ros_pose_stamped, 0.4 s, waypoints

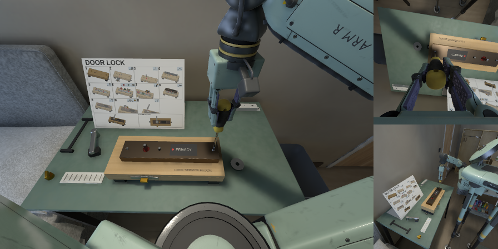R 506 48 277, 0 0 -100, -48 88 0, 31. Base. Head 22 48. Camera 229 29 534, 62 25 -74, 37 -93 0
pose: {position: {x: 0.5059, y: 0.0479, z: 0.2770}, orientation: {x: -0.246, y: 0.969, z: 0.000, w: 0.001}}
gripper: {position: 0.0306}
base: {forward: 0.0000, left: 0.0000, turn_left: 0.000}
head: {pan: 0.383, tilt: 0.839}

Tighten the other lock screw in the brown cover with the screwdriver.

pose: {position: {x: 0.5065, y: 0.0481, z: 0.2750}, orientation: {x: -0.198, y: 0.980, z: 0.000, w: 0.001}}
gripper: {position: 0.0000}
base: {forward: -0.0002, left: -0.0001, turn_left: 0.000}
head: {pan: 0.380, tilt: 0.838}
